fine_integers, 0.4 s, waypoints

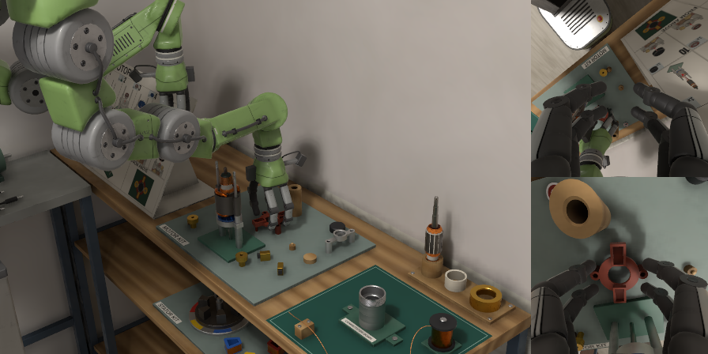R 550 -55 38, 0 0 -100, -18 -98 0, 58, tips 18 -37 146, 18 37 146, -18 37 146, -18 -37 146. L 427 115 242, 0 0 -100, 58 81 0, 33, tips 18 25 146, 18 -24 146, -18 -25 147, -18 24 147. Base. Camera -329 -1300 927, 51 73 -46, 81 -59 -5
54952,-5522,3792,31256,-2856,-56,5821,1811,-3717,14601,1842,3704,14631,-1842,3707,14637,-1842,-3732,14632,42709,11500,24184,9593,29858,-54,3281,1824,2464,14621,1842,-2417,14622,-1842,-2457,14666,-1842,2426,14651,0,0,0

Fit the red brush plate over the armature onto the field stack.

54979,-5538,3020,31262,-2864,-10,5525,1811,-3517,14600,1842,3404,14631,-1842,3408,14637,-1842,-3432,14632,42700,11490,24181,9596,29865,-35,3286,1824,2531,14624,1842,-2471,14632,-1842,-2405,14657,-1842,2360,14602,-15,1,0
